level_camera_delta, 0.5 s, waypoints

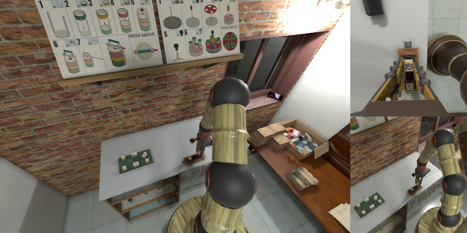R 182 874 545, 0 100 1, 33 1 -94, 21. Camera 953, 0 69 72, 100 0 0

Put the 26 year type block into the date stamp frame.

R498501499500500500494
